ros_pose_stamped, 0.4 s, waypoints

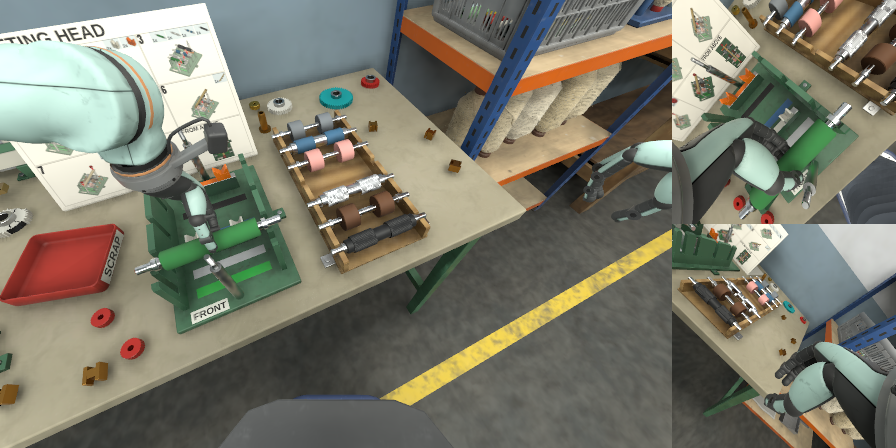R 413 -348 188, 0 0 -100, 91 42 0, 23, tips 13 22 105, 18 57 106, 3 57 105. L 391 175 132, -53 -25 -81, -74 -34 59, 23, tips 13 -21 104, 17 -56 105, 3 -57 105. Base. Head 0 42. Camera 197 0 459, 56 0 -83, 0 -100 0
right_pose: {position: {x: 0.4129, y: -0.3481, z: 0.1880}, orientation: {x: 0.540, y: 0.842, z: 0.001, w: 0.002}}
right_gripper: {position: 0.0227}
right_thumb: {thumb_x: 0.0128, thumb_y: 0.0217, thumb_z: 0.1047}
right_index: {index_x: 0.0179, index_y: 0.0571, index_z: 0.1058}
right_middle: {middle_x: 0.0032, middle_y: 0.0569, middle_z: 0.1054}
left_pose: {position: {x: 0.3914, y: 0.1751, z: 0.1320}, orientation: {x: 0.802, y: -0.512, z: -0.163, w: 0.261}}
left_gripper: {position: 0.0231}
left_thumb: {thumb_x: 0.0127, thumb_y: -0.0210, thumb_z: 0.1039}
left_index: {index_x: 0.0172, index_y: -0.0565, index_z: 0.1051}
left_middle: {middle_x: 0.0031, middle_y: -0.0569, middle_z: 0.1049}
base: {forward: 0.0000, left: 0.0000, turn_left: 0.000}
head: {pan: 0.002, tilt: 0.734}

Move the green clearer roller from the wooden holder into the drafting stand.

right_pose: {position: {x: 0.4135, y: -0.3488, z: 0.1875}, orientation: {x: 0.540, y: 0.842, z: 0.001, w: 0.002}}
right_gripper: {position: 0.0230}
right_thumb: {thumb_x: 0.0135, thumb_y: 0.0219, thumb_z: 0.1044}
left_pose: {position: {x: 0.3858, y: 0.1796, z: 0.1271}, orientation: {x: 0.799, y: -0.510, z: -0.170, w: 0.268}}
left_gripper: {position: 0.0082}
left_thumb: {thumb_x: 0.0137, thumb_y: -0.0350, thumb_z: 0.1002}
left_index: {index_x: 0.0169, index_y: -0.0456, index_z: 0.1021}
left_middle: {middle_x: 0.0034, middle_y: -0.0521, middle_z: 0.1033}
head: {pan: 0.000, tilt: 0.732}
